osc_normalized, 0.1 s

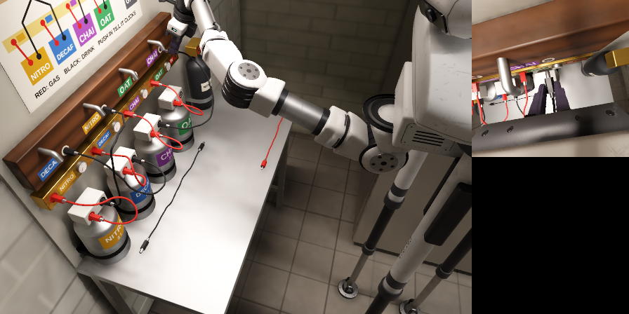R 902 -245 403, 42 1 -91, 0 -100 -1, 17. Base. Camera 357 671 987, 25 -64 -73, -95 -32 -4

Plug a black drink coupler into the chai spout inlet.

[0.025, -0.018, -0.007, 0.006, -0.040, 0.002, 1.00, 0.000, 0.000, 0.000]
